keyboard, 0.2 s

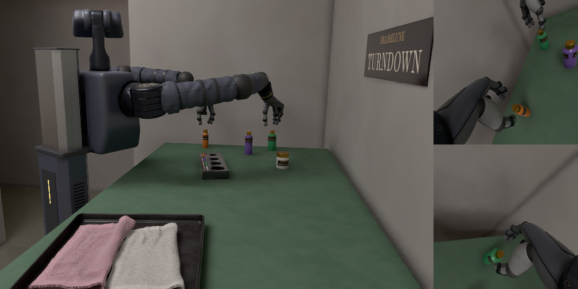R 253 275 1754, -1 100 0, 73 1 69, 55, tips 15 12 124, 24 81 125, 6 82 125, -10 40 66, -21 39 59. L -51 278 1779, 0 100 0, -73 0 -69, 43, tips 15 -18 124, 23 -76 126, 7 -76 125, -10 -40 66, -22 -39 60. Base. Camera 404, 0 21 98, 100 -1 0

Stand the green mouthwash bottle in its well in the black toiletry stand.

R> d3 f1 L> f2 s2
